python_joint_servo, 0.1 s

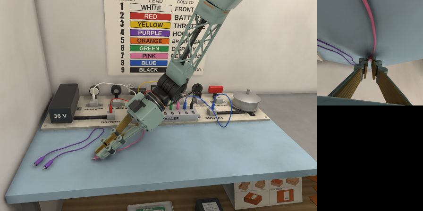R joints -44 67 91 93 51 27, 516 834 876, -34 75 -57, -91 -41 0, 11. Torso joints 252. Base. Camera -120 771 1414, 86 -17 -49, -16 -99 6
arm.servo_j([-0.769, 1.177, 1.580, 1.625, 0.885, 0.475])
arm.gripper.move(0.011)
torso.move(0.252)
base.move(0.000, 0.000, 0.000)

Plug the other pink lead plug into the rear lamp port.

arm.servo_j([-0.771, 1.155, 1.583, 1.595, 0.876, 0.488])
arm.gripper.move(0.000)
